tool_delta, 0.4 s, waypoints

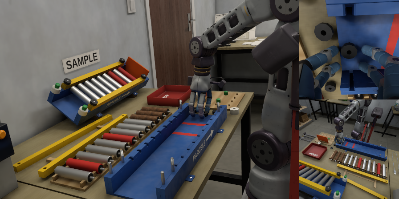R 153 410 1082, -9 100 4, -47 -1 -88, 42, tips 18 -27 147, 18 31 147, -18 26 147, -18 -26 147. Camera 434, -3 30 95, 99 10 0

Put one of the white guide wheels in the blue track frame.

R516485457504497529497t500499500i500497500m500501500r500500500
